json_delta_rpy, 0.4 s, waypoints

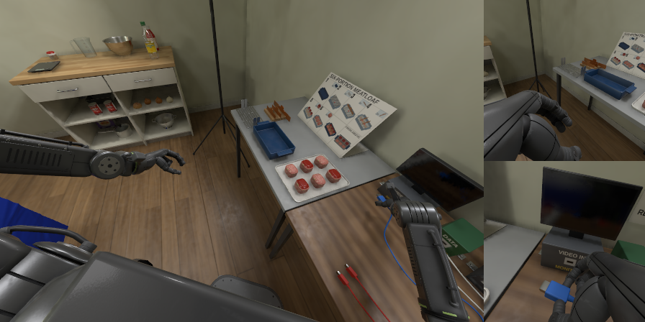R 524 -419 83, 44 21 -87, 40 -91 -2, 8, tips 15 24 91, 16 52 92, 5 38 52, -8 36 47, -18 35 43. L 408 310 208, 14 -64 -76, -97 -25 4, 27, tips 13 -20 104, 20 -59 105, 6 -59 105, -8 -34 55, -18 -33 50. Base. Camera 128 20 639, 63 16 -76, 25 -97 0

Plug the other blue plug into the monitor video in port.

{"right": {"position": {"x": -0.5, "y": -0.4, "z": -0.3}, "rotation": {"roll": 0.0, "pitch": 0.2, "yaw": 0.0}, "grip": 0.00, "thumb": {"thumb_x": -0.2, "thumb_y": 4.1, "thumb_z": -2.0}, "index": {"index_x": 0.1, "index_y": -6.1, "index_z": -3.0}, "middle": {"middle_x": 0.0, "middle_y": -0.5, "middle_z": 0.7}, "ring": {"ring_x": -0.5, "ring_y": -0.5, "ring_z": -0.4}, "little": {"little_x": 0.5, "little_y": -0.8, "little_z": 0.7}}, "left": {"position": {"x": 0.0, "y": 0.0, "z": -0.1}, "thumb": {"thumb_x": -0.4, "thumb_y": 0.5, "thumb_z": 0.3}, "index": {"index_x": -0.1, "index_y": 0.0, "index_z": -0.3}, "middle": {"middle_x": -0.8, "middle_y": -0.2, "middle_z": -0.8}, "ring": {"ring_x": 0.0, "ring_y": 0.0, "ring_z": 0.1}, "little": {"little_x": 0.1, "little_y": -0.1, "little_z": 0.0}}}
